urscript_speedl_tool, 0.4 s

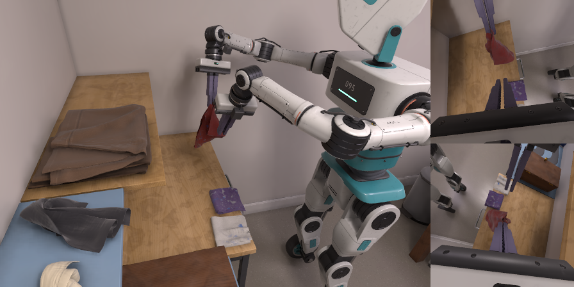R -4 469 986, -3 91 -41, -90 -21 -39, 2. L 39 505 846, -25 90 37, 95 16 25, 8. Base. Camera 1575, 1 55 83, 100 -3 0

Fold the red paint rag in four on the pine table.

speedl(in_tool([0.016, 0.010, -0.003, 0.08, -0.05, -0.43]), a=5) # right
rq_move(255) # right
speedl(in_tool([0.007, 0.004, -0.001, -0.05, 0.37, -0.03]), a=5) # left
rq_move(229) # left
set_base([0.000, 0.000, 0.000])
